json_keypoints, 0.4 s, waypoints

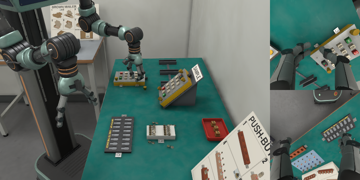R 476 -204 202, 0 0 -100, 0 100 0, 126, tips 0 -75 146, 12 74 147, -12 74 147. L 353 282 68, 0 -1 -100, -99 16 0, 22, tips 0 20 145, 12 -19 146, -12 -19 146. Base. Camera 1031 -570 679, -53 66 -54, 79 61 -4
{"right": {"points": [476.6, -203.6, 322.4, 476.4, -276.7, 202.4, 476.4, -130.6, 202.3], "thumb": [0.0, -74.9, 145.6], "index": [11.5, 73.7, 146.7], "middle": [-11.5, 73.7, 146.7]}, "left": {"points": [353.6, 282.5, 188.3, 332.5, 285.2, 68.3, 374.4, 278.5, 68.3], "thumb": [0.0, 20.3, 145.2], "index": [11.5, -19.1, 146.4], "middle": [-11.5, -19.3, 146.4]}, "base": [0.0, 0.0, 0.000]}

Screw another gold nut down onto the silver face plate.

{"right": {"points": [476.6, -203.6, 322.2, 476.5, -276.8, 202.3, 476.5, -130.7, 202.1]}, "left": {"points": [397.0, 293.3, 188.9, 379.3, 282.0, 68.8, 415.9, 303.8, 69.0], "thumb": [0.0, 20.2, 145.0], "index": [11.5, -19.0, 146.3], "middle": [-11.5, -19.2, 146.3]}, "base": [0.2, 0.0, 0.000]}
